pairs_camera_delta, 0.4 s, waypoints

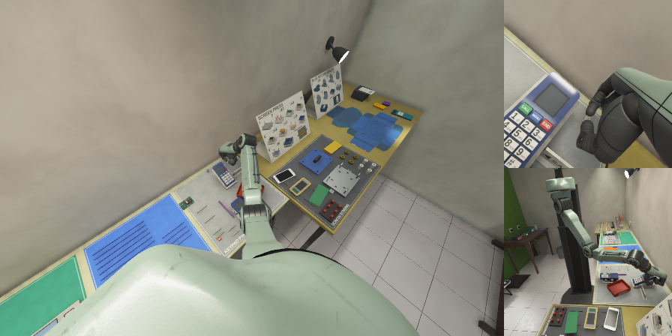R -138 -35 976, -5 59 81, -77 -53 34, 2, tips 23 40 129, 25 70 131, 8 53 77, -13 50 68. Base. Head 40 52. Camera 805, 0 -62 -78

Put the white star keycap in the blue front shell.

position x=+16 y=+11 z=-50 rotation rx=-0.2 ry=+9.4 rz=+11.9 grip=-2 thumb thumb_x=+1 thumb_y=+4 thumb_z=-2 index index_x=+1 index_y=-4 index_z=-2 middle middle_x=+0 middle_y=+0 middle_z=+0 ring ring_x=+0 ring_y=+0 ring_z=+0 | base forward=+0 left=+0 turn_left=+0.0
